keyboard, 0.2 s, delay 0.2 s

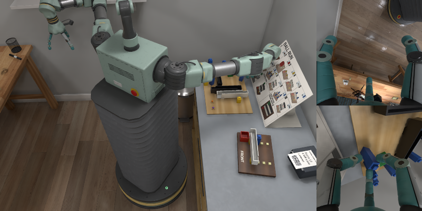R 457 1102 1145, -37 89 26, -72 -46 52, 35, tips 0 -26 146, 22 13 147, -22 13 146. L -641 891 1269, 0 100 0, 81 0 -58, 142, tips 0 82 147, 71 -41 147, -71 -41 147. Base. Camera 1170, -5 77 64, 100 7 0

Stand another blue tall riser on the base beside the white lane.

R> x9 thumb 0 5 0 index -3 -2 0 middle 4 -2 1
